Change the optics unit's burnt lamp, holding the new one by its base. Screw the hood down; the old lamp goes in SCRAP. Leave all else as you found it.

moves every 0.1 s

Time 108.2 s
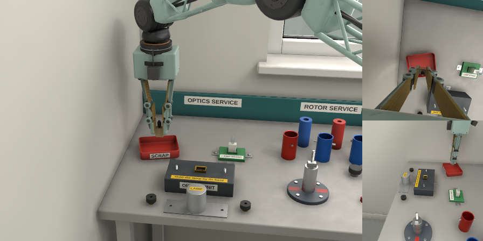C527 R483665561501600498599498486022e553543474

R498516504
hold
R500500500
hold
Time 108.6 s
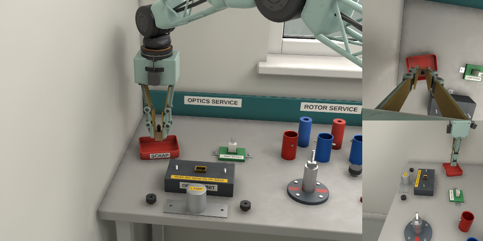C527 R482668561500600500599500486022e553545475

R499502500
R500511500
R500521500
R500524500
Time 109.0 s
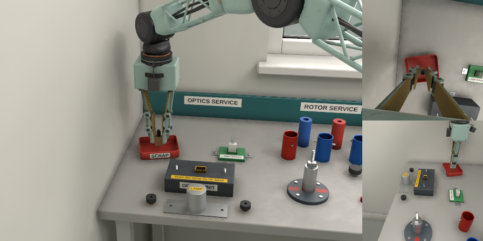C527 R482674561500600500599500486022e552547475

R500518500
R500509500
R500504500500500500517
R500501500
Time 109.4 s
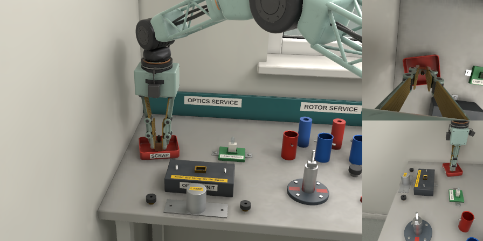C527 R482677561500600500599500486025e552550476

hold
hold
hold
hold
R500487500
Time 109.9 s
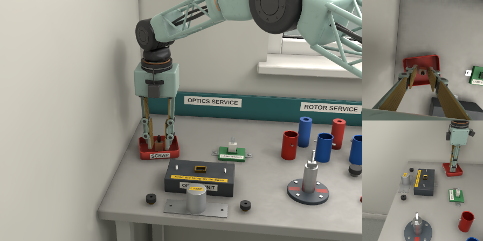C527 R482677561500600500599500486040e552551476

R500473500
R503460500
R507460499
R519468499500500500500
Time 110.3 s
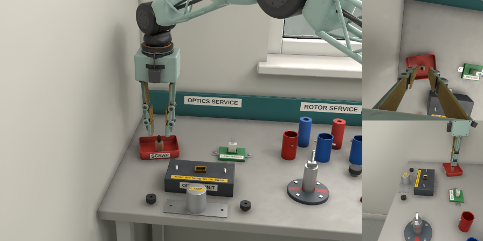C527 R483664561500600500599500486040e554541474

R532477497
R543488497
R549495496
R553499496
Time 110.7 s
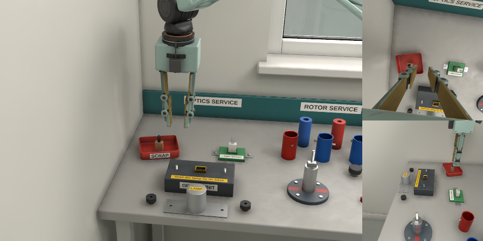C527 R500657560499600501599501487040e564523472

R553499496
R553499496
R552500496
R551502496
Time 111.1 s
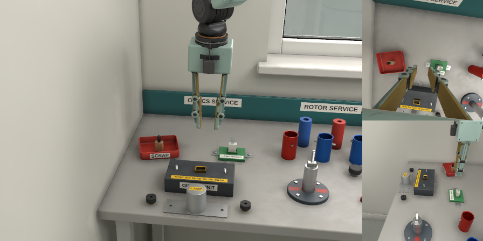C527 R522658557499600501599501487040e576510472

R548504496
R536510497
R523514498
R509511499
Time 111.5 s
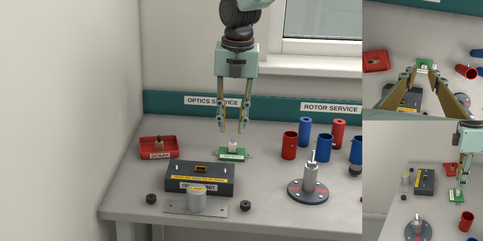C527 R537661556499600501599502486040e584505473

hold
hold
hold
R500501500
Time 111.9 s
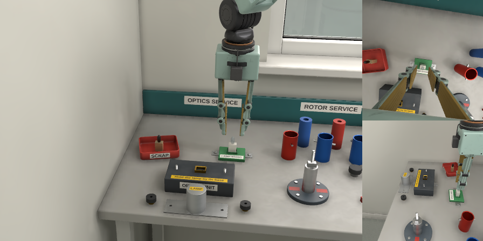C527 R538662556500600500599500487040e584506474

hold
R500505501
R500513501
R500521500
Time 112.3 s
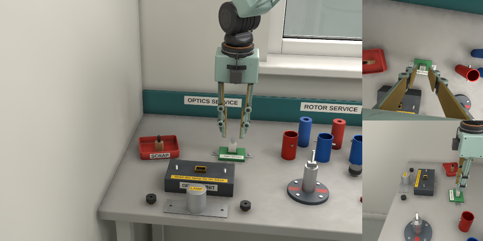C527 R538664556500600500599500487040e583507475

R500524500
R500523500
R500520500
R500514500
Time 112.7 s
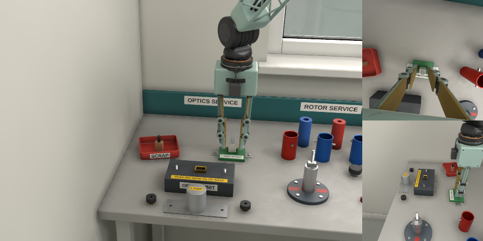C527 R538675556500600500599500487040e582513478

R500506500
hold
hold
R500500500500500500475
hold
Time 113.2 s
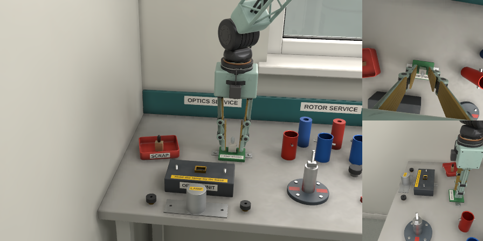C527 R538676556500600500599500487040e582514478

hold
hold
hold
hold
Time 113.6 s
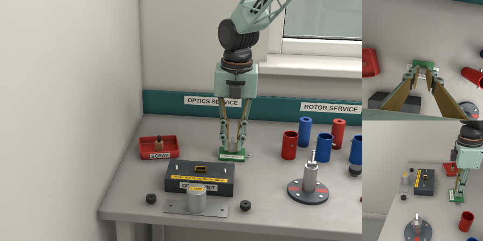C527 R538676556500600500599500487023e582514478

hold
hold
R500494500
R500486499
R499473497
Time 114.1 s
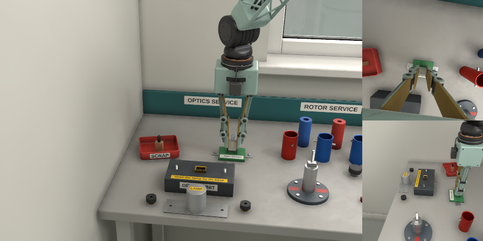C527 R538673556500600500599500487022e582512477

R496466494
R490466484
R483473474
R476484463
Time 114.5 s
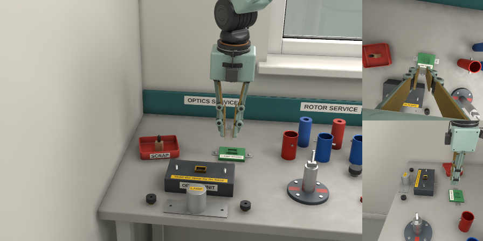C527 R533659548500600501599500486022e582502470

R472493457
R471500453
R471500453
R472501455
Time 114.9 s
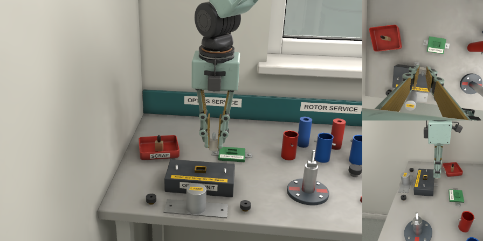C527 R520659529501600501599500486022e574495459

R473504458
R480509468
R487513479
R494511491
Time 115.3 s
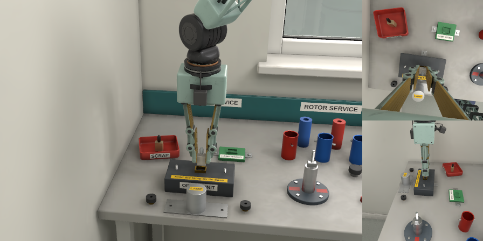C527 R513663517501600501599499486022e567494452

hold
hold
hold
R500504501
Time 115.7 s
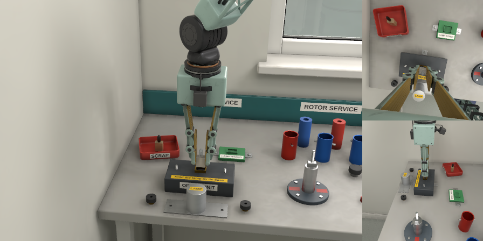C527 R512663516500600500599500487022e567495453

R500509501
R500512501
R500510500
R500507500
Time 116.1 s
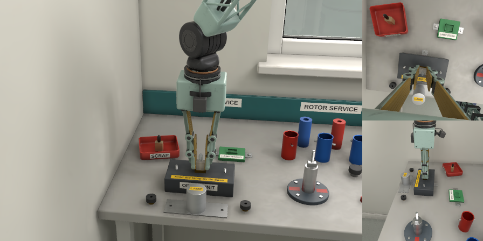C527 R512667517500600500599500486023e566497454

R500503500
hold
hold
R500500500
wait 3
R500500500500500500515
hold
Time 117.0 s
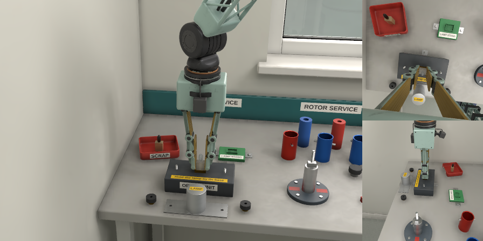C527 R512667517500600500599500487023e566498454

hold
hold
hold
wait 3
R500488500
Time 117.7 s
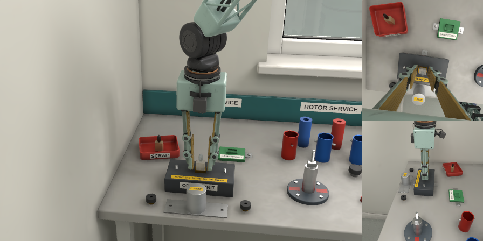C527 R512667517500600500599500487038e566498454

R501476500500500500530
R501466497
R499467493
R497473480
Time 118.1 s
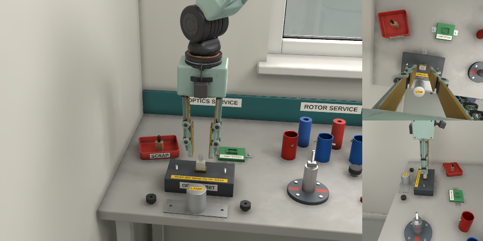C527 R513657516500600500599500486042e569490450

R496482466
R495494456
R495502453
R495513458499501500500
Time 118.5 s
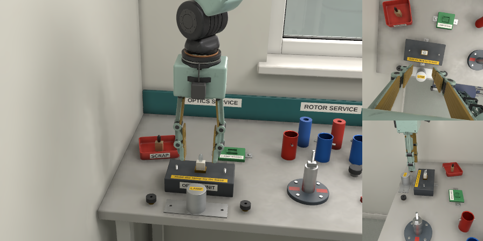C527 R510651499500600501599500486068e568482439

R496521466
R498526480
R499525491
R500515498
